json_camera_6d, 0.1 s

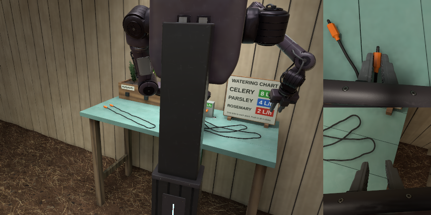R 553 9 1103, 4 62 79, 99 7 -10, 28. L 139 75 1362, -42 70 57, 59 -27 76, 13. Base. Camera 1394, 3 -94 -35
{"right": {"position": [0.553, 0.009, 1.103], "rotation": [0.120, -0.783, 0.610, 0.992, 0.070, -0.104], "gripper": 0.028}, "left": {"position": [0.139, 0.075, 1.362], "rotation": [-0.692, -0.658, 0.298, 0.586, -0.271, 0.764], "gripper": 0.013}, "base": [0.000, 0.000, 0.000]}

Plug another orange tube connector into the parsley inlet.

{"right": {"position": [0.553, 0.009, 1.103], "rotation": [0.119, -0.783, 0.611, 0.992, 0.069, -0.105], "gripper": 0.028}, "left": {"position": [0.130, 0.047, 1.366], "rotation": [-0.619, -0.690, 0.376, 0.684, -0.238, 0.690], "gripper": 0.000}, "base": [0.000, 0.000, 0.000]}
